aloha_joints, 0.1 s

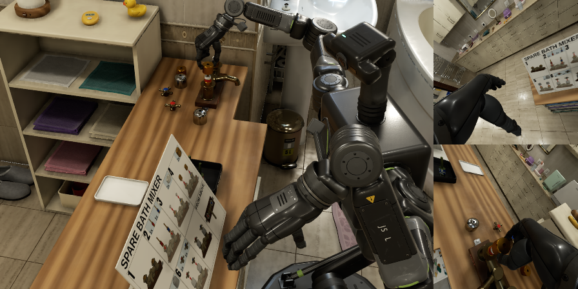R joints 90 107 -69 87 112 -72 -34, 345 -620 959, -1 0 -100, 97 24 0, 20, tips 15 23 124, 15 70 125, 7 45 63, -10 43 56, -22 42 51. L joints 129 66 -60 93 89 -115 27, 406 393 1215, 0 0 -100, -100 0 0, 96, tips 15 12 123, 21 -106 124, 4 -106 125, -13 -107 122, -28 -104 102. Torso joints 196. Base. Camera 579 870 1838, -14 -76 -64, -99 16 2
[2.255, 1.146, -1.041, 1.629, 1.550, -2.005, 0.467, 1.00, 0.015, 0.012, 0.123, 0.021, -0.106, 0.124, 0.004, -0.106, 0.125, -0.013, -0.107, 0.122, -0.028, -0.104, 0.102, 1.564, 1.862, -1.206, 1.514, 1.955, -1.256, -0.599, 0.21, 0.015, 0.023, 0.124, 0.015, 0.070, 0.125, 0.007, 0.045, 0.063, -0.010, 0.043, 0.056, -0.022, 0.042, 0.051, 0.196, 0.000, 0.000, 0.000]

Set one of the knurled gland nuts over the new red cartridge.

[2.255, 1.146, -1.041, 1.629, 1.550, -2.005, 0.467, 1.00, 0.015, 0.012, 0.123, 0.021, -0.106, 0.124, 0.004, -0.106, 0.125, -0.013, -0.107, 0.122, -0.028, -0.104, 0.102, 1.562, 1.863, -1.217, 1.512, 1.959, -1.245, -0.606, 0.05, 0.017, 0.045, 0.118, 0.018, 0.049, 0.119, 0.007, 0.045, 0.063, -0.010, 0.042, 0.056, -0.021, 0.041, 0.051, 0.196, 0.000, 0.000, 0.000]
